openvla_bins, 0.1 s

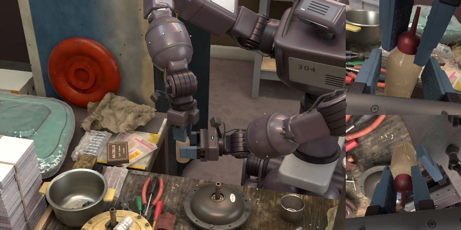R 28 57 1487, 2 82 57, 46 -51 72, 24. L 32 91 1511, -100 1 3, 2 -57 82, 57. Camera 1072, -1 -83 -56

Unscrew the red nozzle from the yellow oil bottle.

128 128 128 128 128 128 55 128 128 128 128 128 128 146
